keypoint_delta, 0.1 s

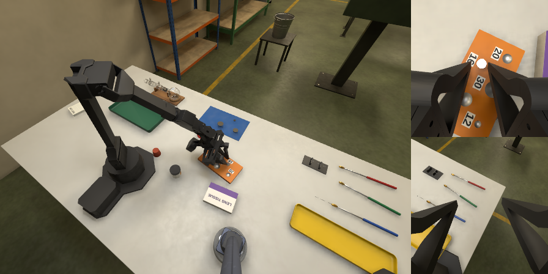R 672 438 94, 10 69 72, 99 -13 -2, 66. L 81 627 363, 53 83 -16, -30 1 -95, 25. Camera 661, 0 79 61, 100 0 0

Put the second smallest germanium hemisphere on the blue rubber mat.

R500500500 L501501500
